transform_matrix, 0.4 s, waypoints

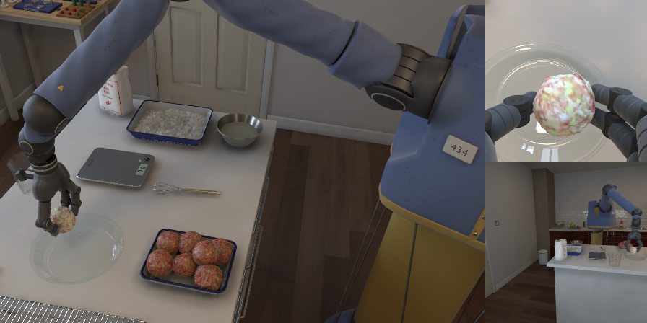R 625 -879 995, -2 2 -100, -93 -37 1, 55, tips 0 -41 177, 15 36 178, -15 35 178. Base. Camera 1088 -60 1890, -67 -40 -62, -55 83 6
matrix: 0.370 -0.929 -0.016 0.625 -0.929 -0.370 0.022 -0.879 -0.026 0.007 -1.000 0.995; gripper: 0.055; thumb: 0.000 -0.041 0.177; index: 0.015 0.036 0.178; middle: -0.015 0.035 0.178
base: 0.000 0.000 0.000

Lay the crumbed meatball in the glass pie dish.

matrix: 0.419 -0.908 0.005 0.651 -0.908 -0.419 0.001 -0.867 0.001 -0.005 -1.000 0.996; gripper: 0.041; thumb: 0.000 -0.038 0.176; index: 0.015 0.033 0.178; middle: -0.015 0.032 0.178
